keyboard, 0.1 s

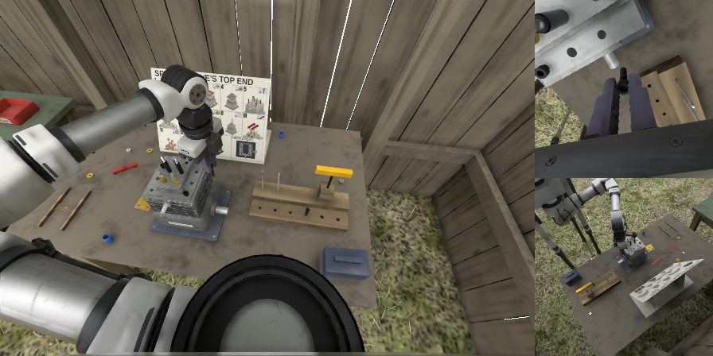R -149 472 383, 1 100 0, 42 0 91, 12. Base. Head 0 54. Camera 694, 0 81 59, 100 0 0

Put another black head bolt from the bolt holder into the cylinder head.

> a11 r4 w2 q4 x4
